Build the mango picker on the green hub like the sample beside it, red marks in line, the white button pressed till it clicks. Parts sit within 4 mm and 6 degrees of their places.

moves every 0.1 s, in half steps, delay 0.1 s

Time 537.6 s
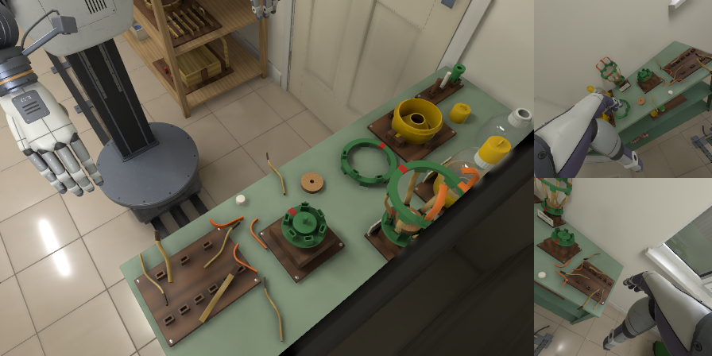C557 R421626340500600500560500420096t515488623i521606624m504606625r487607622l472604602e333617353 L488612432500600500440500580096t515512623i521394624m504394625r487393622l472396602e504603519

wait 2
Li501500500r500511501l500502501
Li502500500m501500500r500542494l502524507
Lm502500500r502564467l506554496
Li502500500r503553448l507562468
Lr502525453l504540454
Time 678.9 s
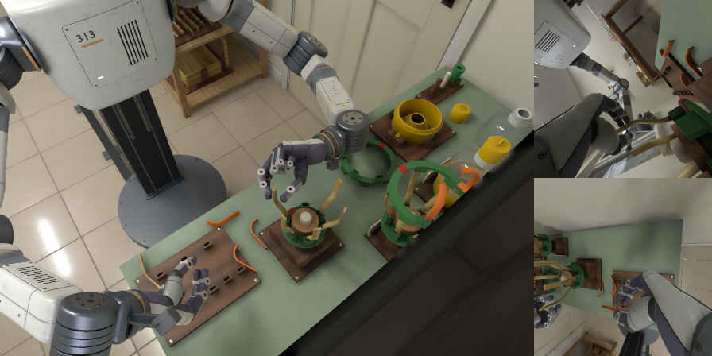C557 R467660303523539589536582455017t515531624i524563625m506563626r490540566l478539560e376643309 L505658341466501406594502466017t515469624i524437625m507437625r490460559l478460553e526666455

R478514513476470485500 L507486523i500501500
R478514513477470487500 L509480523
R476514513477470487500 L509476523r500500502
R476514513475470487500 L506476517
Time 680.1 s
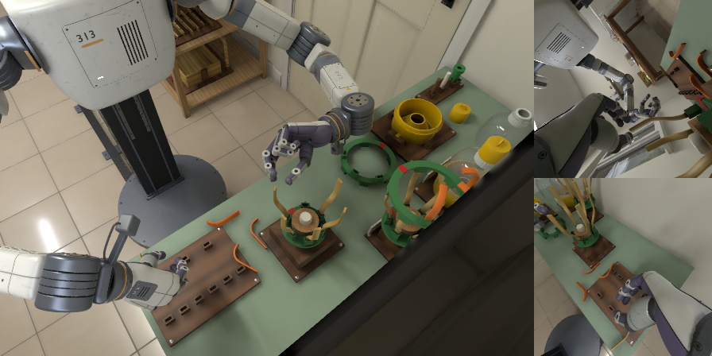C557 R451670311491578562584539462017t515531624i524563625m506563626r490540566l478539560e358648311 L507652348466501406594502466016t515469625i524438625m506437625r490460566l479461559e528663461

R476514515475470487500
R476516515475472487500e461500505
R476514517478470485500
R472516517478470485500
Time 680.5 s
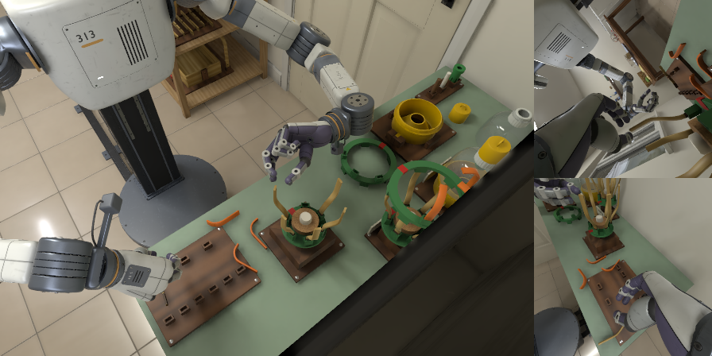C557 R447673313488587547592528473017t515531624i524563625m506563626r490540566l478539560e353649312 L507652348466501406594502466016t515469625i524438625m506437625r490460566l479461559e528663461

R472516515477470487500
R474516515477472487500
R474516517478470485500
R474516517478470485500
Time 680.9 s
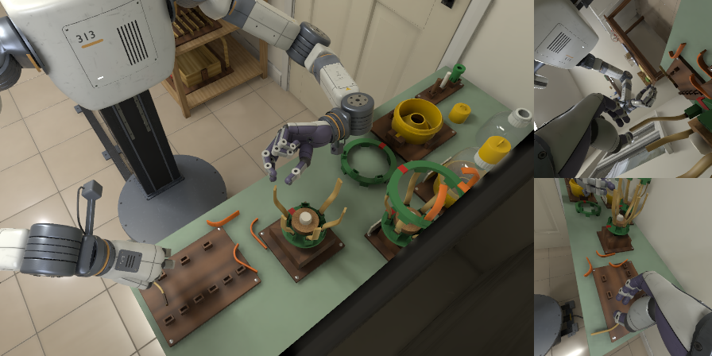C557 R442677316488595530598515489017t515531624i524563625m506563626r490540566l478539560e345649314 L507652348466501406594502466016t515469625i524438625m506437625r490460566l479461559e528663461

R472516517475470487500
R472516515475472487500
R472516515477472487500
R472516517478470485500
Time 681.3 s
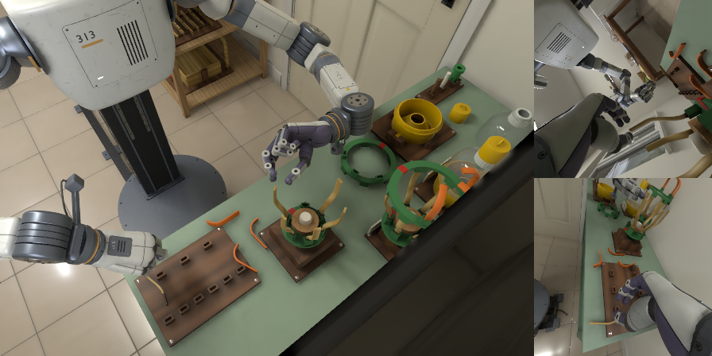C557 R436680318494599510599505510017t515531624i524563625m506563626r490540566l478539560e334649318 L507652348466501406594502466016t515469625i524438625m506437625r490460566l479461559e528663461

R472518517478470485500
R472518515477472487500
R474520513479474487500
R478524511481476490500
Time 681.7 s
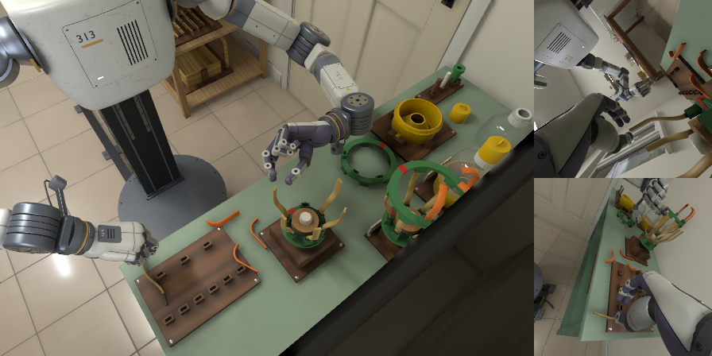C557 R431683321502600496596499527017t515531624i524563625m506563626r490540566l478539560e327648321 L507652348466501406594502466016t515469625i524438625m506437625r490460566l479461559e528663461

R483530508485482492500
R489534505491488495500
R496534501
R500528500
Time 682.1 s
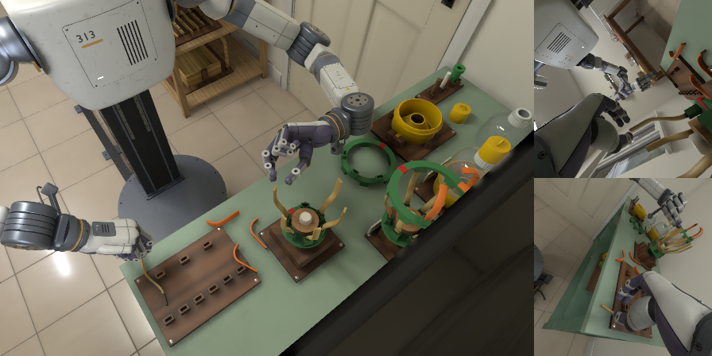C557 R428689322509599486592497540017t515531624i524563625m506563626r490540566l478539560e321647324 L507652348466501406594502466016t515469625i524438625m506437625r490460566l479461559e528663461

R500520500
R500510500
hold
hold
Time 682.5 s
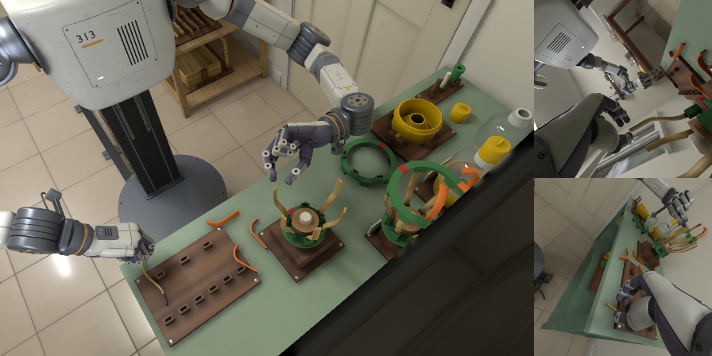C557 R428693322510598486591497541017t515531624i524563625m506563626r490540566l478539560e321648325 L507652348466501406594502466016t515469625i524438625m506437625r490460566l479461559e528663461

R500508500
R502516498
R502524498500498500500
R502526498
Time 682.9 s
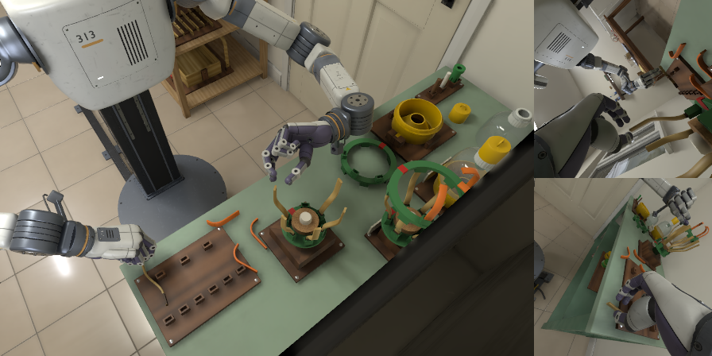C557 R428696322510599486591497541017t515531624i524563625m506563626r490540566l478539560e321649325 L507652348466501406594502466016t515469625i524438625m506437625r490460566l479461559e528663461

R502524496
R502520496
R502514498
R500510498
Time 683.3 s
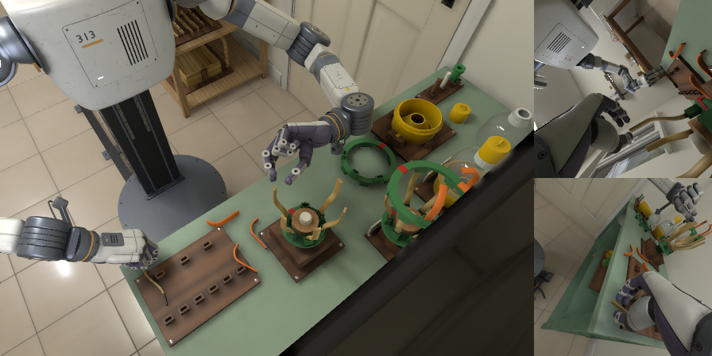C557 R429700321510599486591497541017t515531624i524563625m506563626r490540566l478539560e322651325 L507652348466501406594502466016t515469625i524438625m506437625r490460566l479461559e528663461

R500506498
hold
hold
Rt500505500i500495500m500494500
hold
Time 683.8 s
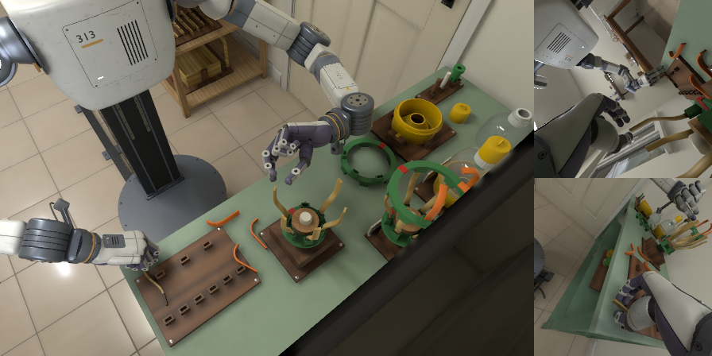C557 R429701321510598486591497541017t515531624i524563625m506563626r490540566l478539560e322651326 L507652348466501406594502466016t515469625i524438625m506437625r490460566l479461559e528663461

Ri500494500m500494500
Rt500505500i500494500m500494500
Rt500504500i500494500m500494500
Rt500504500i500494500m500494500
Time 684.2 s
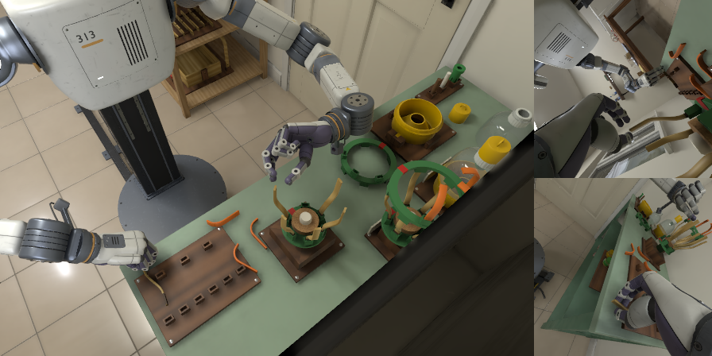C557 R429701321510598486591497541004t515537624i524555626m506555626r490540566l478539560e322651326 L507652348466501406594502466016t515469625i524438625m506437625r490460566l479461559e528663461

Rt501510497i498494498m499495497
Rt504533483i496484492m498485490r500500498l501500498
Rt509549465i493476485m497476482r500500497
Rt510552458i492473483m497473480l501500497
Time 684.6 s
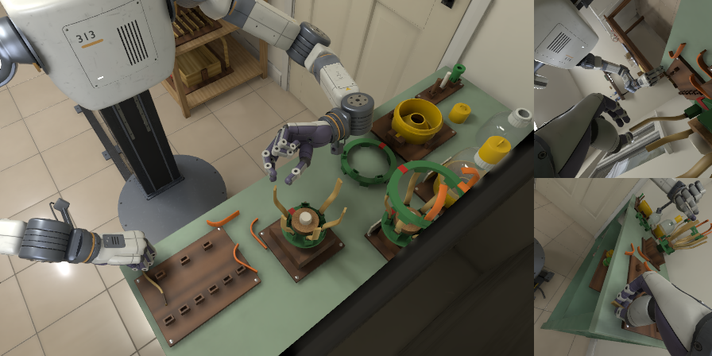C557 R429701321510598486591497541000t515539624i526552625m508553625r490540565l479539559e322651326 L507652348466501406594502466016t515469625i524438625m506437625r490460566l479461559e528663461

Rt510552459i490473484m495471480r500500497l501500497
Ri491472483m496471479r500500497
R500496500t511550460i492471482l500500498 L500492500502500500500
R500492500m497470478r500500497l500500498 L502480502502500502500
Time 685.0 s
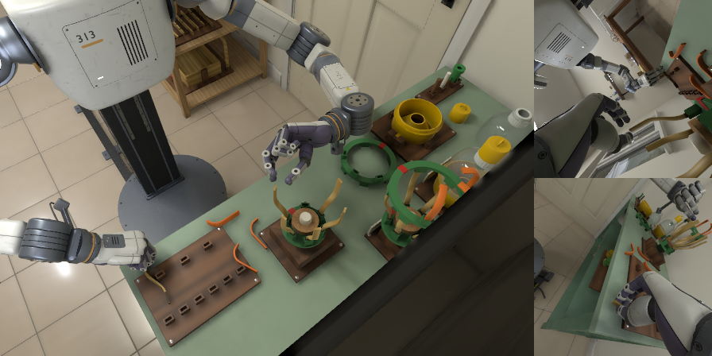C557 R429701321510598486591497541000t514541623i524552625m506554626r490540561l479539555e322651325 L507652348466501406594502466016t515469625i524438625m506437625r490460566l479461559e528663461

R500478500 L505458507505498505500
R502462500r500501497l500501498 L511434511507496509500
R504438499500502498500 L516412516510496513500
R510416497502504496500 L522398521514494520500
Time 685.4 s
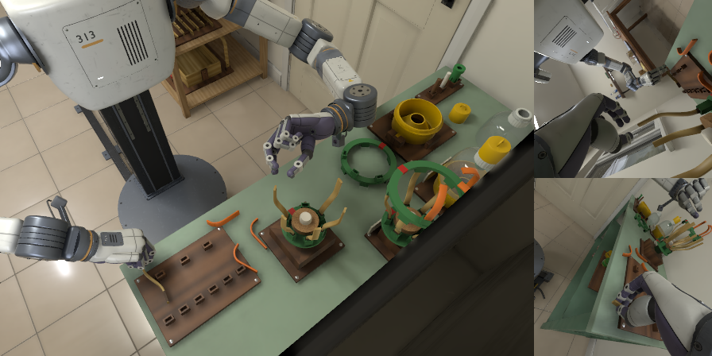C557 R429697321510598486591497541000t514541623i524552625m506554626r490540559l479540553e322650325 L508645349468503405595506468016t515469625i524438625m506437625r490460566l479461559e530660461

R515412496504504497500r500501498l500501498 L525404523519492523500
R519420494506506497500 L529420528521492525500
R519430494506506497500 L530444530523492527500
R519436494506506497500r499501499l500501499 L532468532522492529500
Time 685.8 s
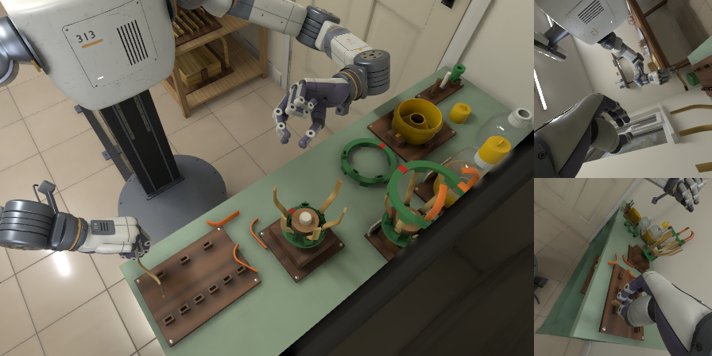C557 R432679320512599488592493538000t514541623i524552625m506554626r490541556l478541551e325646321 L514625354472511405593525475016t515469625i524438625m506437625r490460566l479461559e534650466

R519438494506506497500 L532484532522490531500
R519438494505506495500e520486484 L534494533522490531500
R519438494505506495500 L534498531522490529500
R521436495507506495500 L534502531524490529500
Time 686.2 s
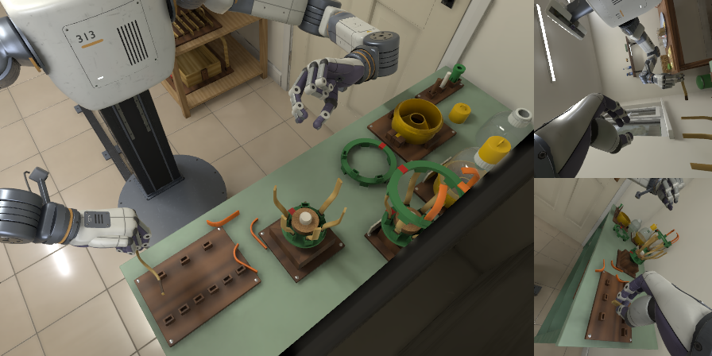C557 R435668319514599491593490534000t514541623i524552625m506554626r490542556l478542551e328645319 L520622359474520405588545485016t515469625i524438625m506437625r490460566l479461559e534647473

R521436493507508495500 L534502531524490529500
R521438493507508495500 L534502531524490529500
R521438495507506495500 L531500528523492527500
R523438495506506497500 L527498526519492525500
